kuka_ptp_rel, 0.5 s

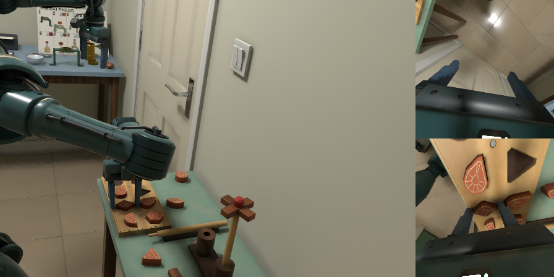R joints 77 63 -100 125 -108 90 0, 323 -289 831, -10 -22 -97, 90 -43 0, 57. L joints 113 32 -98 81 -71 97 -131, 512 165 1093, 0 0 -100, 0 100 0, 110. Torso joints 375. Base. Camera -249 -979 1465, 72 56 -42, 66 -74 15

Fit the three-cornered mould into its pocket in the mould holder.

R: PTP_REL {A1 2.39, A2 3.48, A3 2.02, A4 2.60, A5 2.71, A6 1.87, A7 -2.08}
L: PTP_REL {A1 0.03, A2 0.03, A3 0.00, A4 0.10, A5 0.00, A6 -0.01, A7 0.07}
